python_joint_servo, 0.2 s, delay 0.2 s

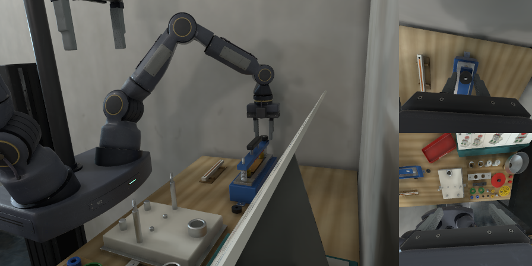R joints -36 5 -8 75 -18 108 23, 360 -182 478, 0 0 -100, 0 -100 0, 110. L joints 7 36 -26 80 -4 57 69, 500 428 138, 0 0 -100, 100 6 0, 39. Torso joints 552. Base. Camera 764 -595 445, -44 86 -26, 90 44 -7
right.servo_j([-0.622, 0.093, -0.140, 1.316, -0.312, 1.886, 0.406])
right.gripper.move(0.110)
left.servo_j([0.118, 0.637, -0.447, 1.390, -0.061, 1.001, 1.197])
left.gripper.move(0.039)
torso.move(0.552)
base.move(0.000, 0.000, 0.000)

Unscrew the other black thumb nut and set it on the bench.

left.servo_j([0.238, 0.611, -0.255, 1.390, -0.202, 1.014, 0.433])
